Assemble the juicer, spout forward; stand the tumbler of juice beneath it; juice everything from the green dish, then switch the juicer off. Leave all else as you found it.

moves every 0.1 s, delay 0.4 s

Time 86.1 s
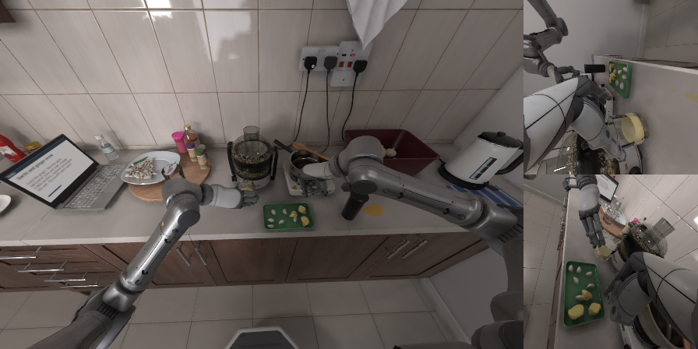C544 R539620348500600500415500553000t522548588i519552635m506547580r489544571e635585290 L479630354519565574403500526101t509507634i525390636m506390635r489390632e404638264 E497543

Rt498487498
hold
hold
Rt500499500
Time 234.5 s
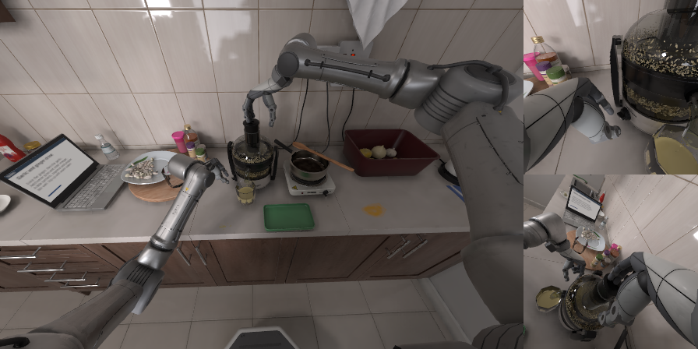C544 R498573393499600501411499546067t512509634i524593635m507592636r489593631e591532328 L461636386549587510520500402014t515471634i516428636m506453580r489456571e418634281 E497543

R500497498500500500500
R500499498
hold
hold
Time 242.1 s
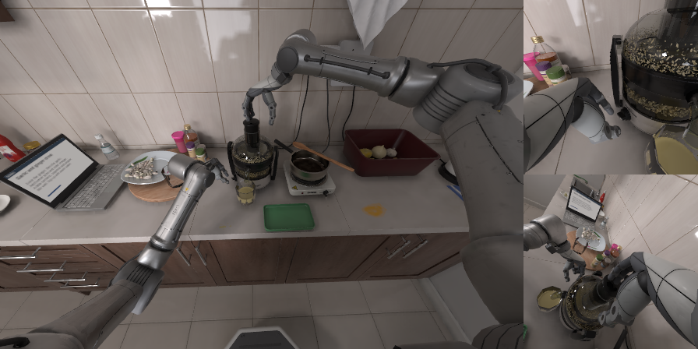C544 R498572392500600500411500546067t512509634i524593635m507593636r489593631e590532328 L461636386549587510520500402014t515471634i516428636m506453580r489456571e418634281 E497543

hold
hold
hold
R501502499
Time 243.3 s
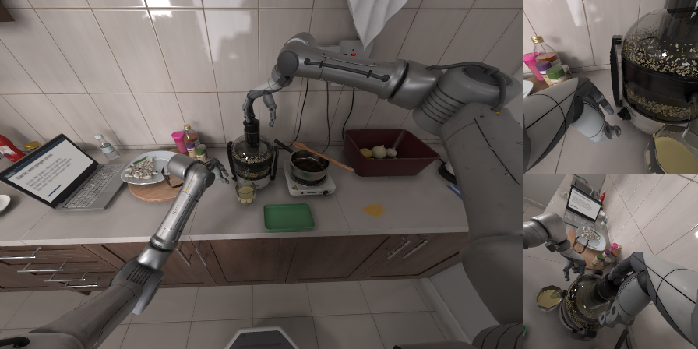C544 R498573393500600501411499546067t512509634i524593635m507593635r489593631e591533328 L461636386549587510520500402014t515471634i516428636m506453580r489456571e418634281 E497543

hold
hold
hold
hold
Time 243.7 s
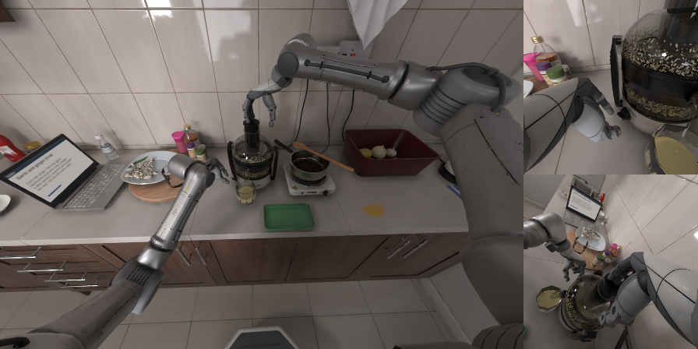C544 R498573393499600501411499546067t512509634i524593635m506593635r489593631e591533328 L461636386549587510520500402014t515471634i516428636m506453580r489456571e418634281 E497543

hold
hold
R500498499
R500494499
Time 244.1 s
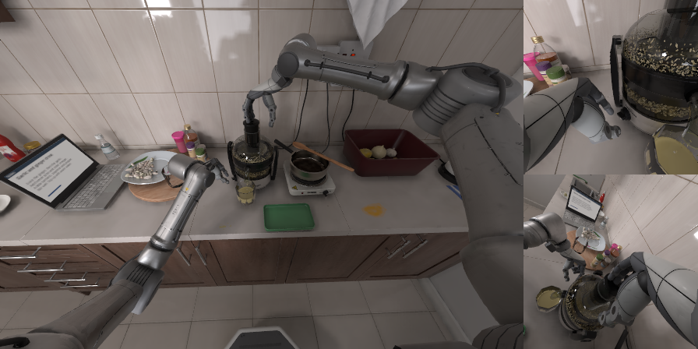C544 R498573393499600501411499546067t512509634i524593635m506593635r489593631e591533328 L461636386549587510520500402014t515471634i516428636m506453580r489456571e418634281 E497543

R500494498
hold
R500498498
hold
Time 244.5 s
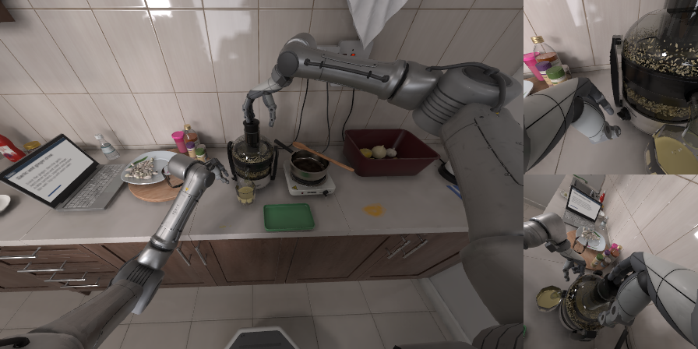C544 R498573393499600501411499546067t512509634i524593635m506593635r489593631e591533328 L461636386549587510520500402014t515471634i516428636m506453580r489456571e418634281 E497543

hold
hold
hold
hold
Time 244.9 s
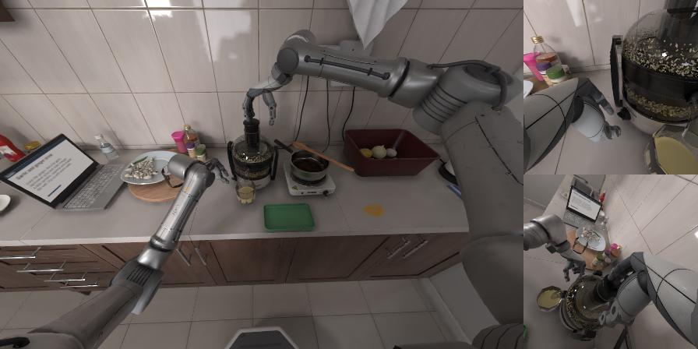C544 R498572393500600500411500546067t512509634i524593635m507593636r489593631e590532328 L461636386549587510520500402014t515471634i516428636m506453580r489456571e418634281 E497543

hold
hold
hold
hold
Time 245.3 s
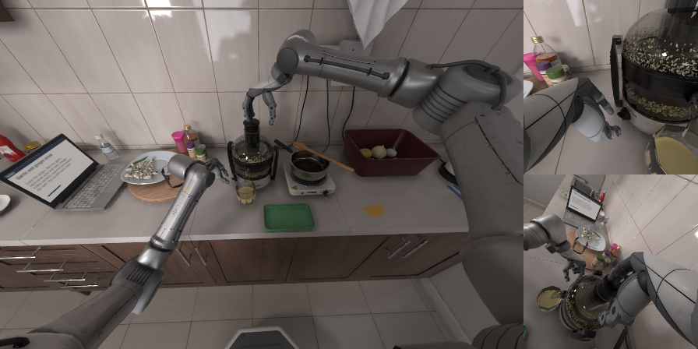C544 R498572393500600500411500546067t512509634i524593635m507593636r489593631e590532328 L461636386549587510520500402014t515471634i516428636m506453580r489456571e418634281 E497543

hold
hold
hold
R500502498
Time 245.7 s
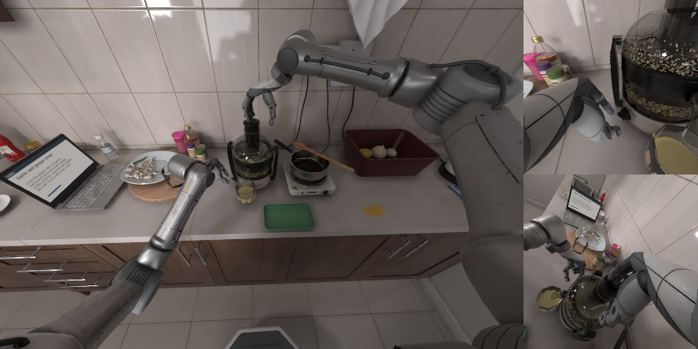C544 R498572393500600500411500546067t512509634i524593635m507593636r489593631e590532328 L461636386549587510520500402014t515471634i516428636m506453580r489456571e418634281 E497543

R500505498
R500506498
R500504499
R501504499
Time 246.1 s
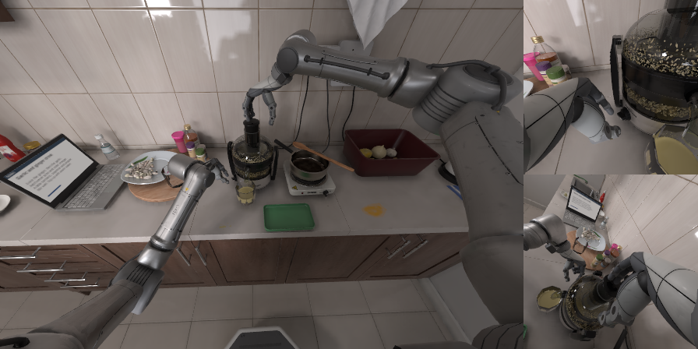C544 R498572393500600500411500546067t512509634i524593635m507593636r489593631e590532328 L461636386549587510520500402014t515471634i516428636m506453580r489456571e418634281 E497543

R501503499499500499500
hold
hold
hold
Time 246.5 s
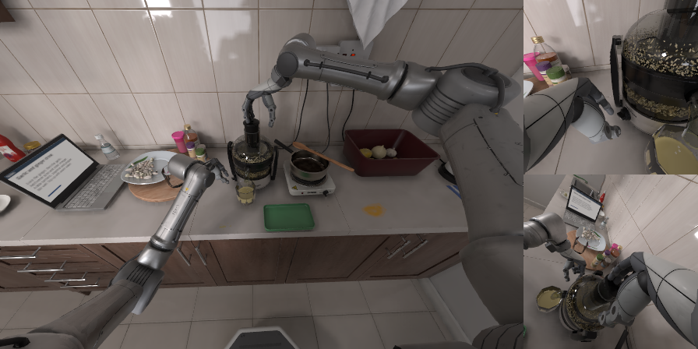C544 R498573393499600501411499546067t512509634i524593635m506593635r489593631e591533328 L461636386549587510520500402014t515471634i516428636m506453580r489456571e418634281 E497543

R501503498
hold
hold
hold
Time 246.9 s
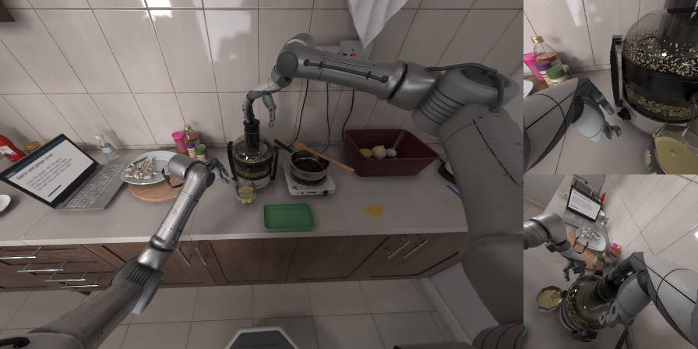C544 R498573393499600501411499546067t512509634i524593635m506593635r489593631e590533328 L461636386549587510520500402014t515471634i516428636m506453580r489456571e418634281 E497543

Rm500500501
hold
hold
R501499499
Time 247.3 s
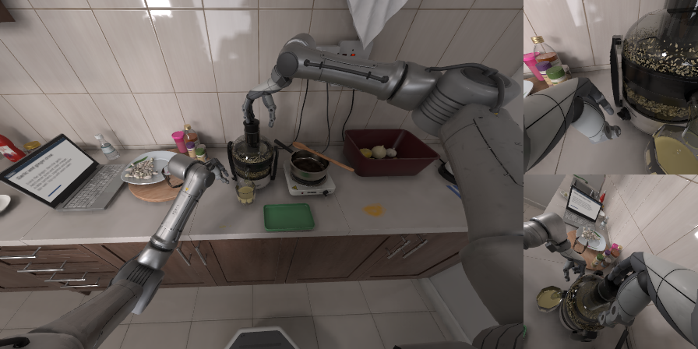C544 R498573393499600501411499546067t512509634i524593635m506593635r489593631e591533328 L461636386549587510520500402014t515471634i516428636m506453580r489456571e418634281 E497543

R501495499
R500495499m500500501
R500496498
Rm500500499
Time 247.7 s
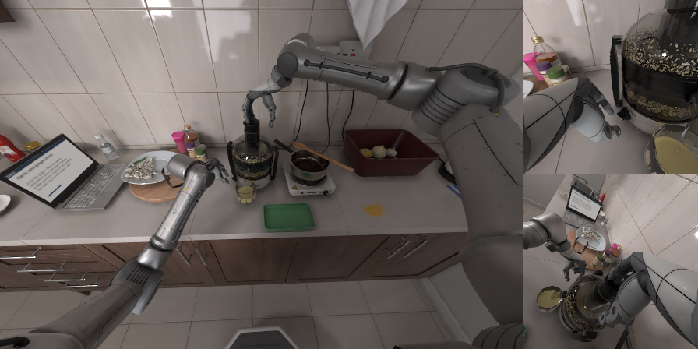C544 R498573393499600501411499546067t512509634i524593635m506593635r489593631e591533328 L461636386549587510520500402014t515471634i516428636m506453580r489456571e418634281 E497543

Rm500500499
hold
hold
hold
